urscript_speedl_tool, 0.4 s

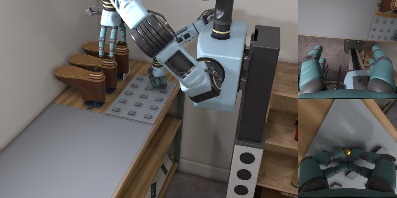R 65 1096 1841, -1 100 0, 35 1 -94, 11, tips 19 -14 109, 19 14 109, -19 7 109, -19 -7 109. L -113 603 1293, 0 100 0, 26 0 97, 112, tips 19 66 131, 19 -66 131, -19 -66 131, -19 66 131. Base. Camera 1088, 1 54 84, 100 -2 0

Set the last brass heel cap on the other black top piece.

speedl(in_tool([-0.012, 0.004, -0.081, 0.00, 0.00, -0.04]), a=5) # right
rq_move(234) # right
set_thumb([0.002, 0.002, 0.000]) # right
set_index([0.000, 0.000, 0.000]) # right
set_middle([0.000, 0.000, 0.000]) # right
set_ring([0.000, 0.000, 0.000]) # right
speedl(in_tool([0.001, 0.002, 0.000, 0.00, 0.00, 0.00]), a=5) # left
rq_move(0) # left
set_thumb([0.000, 0.000, 0.000]) # left
set_index([0.000, 0.000, 0.000]) # left
set_middle([0.000, 0.000, 0.000]) # left
set_ring([0.000, 0.000, 0.000]) # left
set_base([0.000, 0.000, 0.000])
